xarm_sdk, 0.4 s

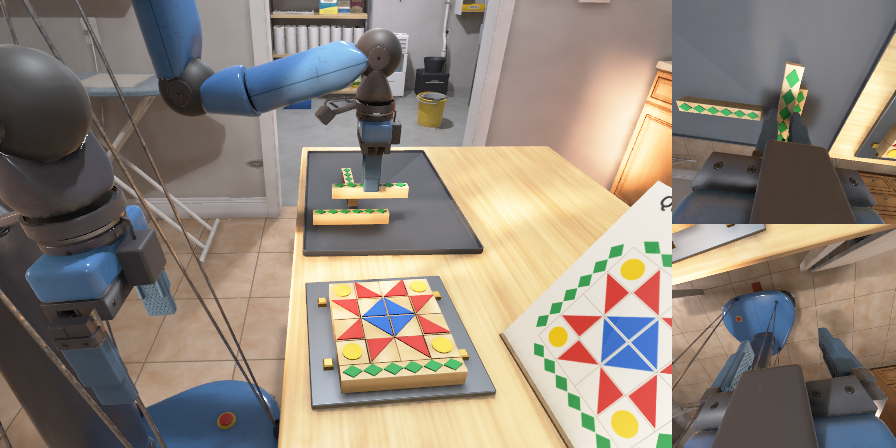R 171 -227 108, 10 0 -99, 0 -100 0, 94. L 428 190 78, 0 0 -100, 2 -100 0, 19. Base. Camera 348 -501 406, 2 85 -52, 100 -2 1
right.set_servo_cartesian([171.1, -227.5, 108.5, -180.0, -5.8, 0.1])
right.set_gripper_position(850)
left.set_servo_cartesian([427.9, 189.8, 77.8, 180.0, -0.1, 1.2])
left.set_gripper_position(170)
base.move(0.0, 0.0, 0.0)

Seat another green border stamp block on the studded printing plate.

right.set_servo_cartesian([171.2, -227.8, 108.6, -179.9, -5.8, 0.1])
left.set_servo_cartesian([425.3, 101.7, 89.2, 180.2, -0.1, 2.1])
left.set_gripper_position(70)
base.move(-0.1, -0.1, 0.0)
